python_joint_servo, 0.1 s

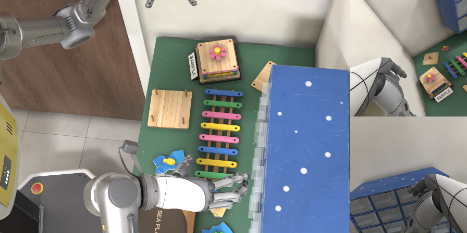R joints 68 59 -43 136 -144 90 -51, 582 -85 396, 52 57 -63, 81 -56 17, 104, tips 9 -10 133, 25 112 135, 7 113 135, -11 113 131. L joints 18 34 19 133 39 -115 15, 515 443 248, 0 -1 -100, -100 0 0, 74, tips 9 10 133, 16 -112 134, 7 -47 81, -11 -43 72. Torso joints 707. Base. Camera 548 -410 1348, -4 42 -90, 100 -7 -7
right.servo_j([1.194, 1.032, -0.757, 2.373, -2.514, 1.575, -0.895])
right.gripper.move(0.104)
right.move_thumb(0.009, -0.010, 0.133)
right.move_index(0.025, 0.112, 0.135)
right.move_middle(0.007, 0.113, 0.135)
right.move_ring(-0.011, 0.113, 0.131)
left.servo_j([0.312, 0.593, 0.325, 2.322, 0.685, -2.011, 0.269])
left.gripper.move(0.074)
left.move_thumb(0.009, 0.010, 0.133)
left.move_index(0.016, -0.112, 0.134)
left.move_middle(0.007, -0.047, 0.081)
left.move_ring(-0.011, -0.043, 0.072)
torso.move(0.707)
base.move(0.000, 0.000, 0.000)

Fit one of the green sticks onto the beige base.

right.servo_j([1.184, 1.051, -0.748, 2.382, -2.508, 1.563, -0.892])
left.servo_j([0.317, 0.591, 0.316, 2.336, 0.680, -2.023, 0.280])
left.move_index(0.017, -0.113, 0.135)
left.move_middle(0.006, -0.047, 0.081)
left.move_ring(-0.011, -0.043, 0.071)
base.move(-0.014, -0.033, -0.041)
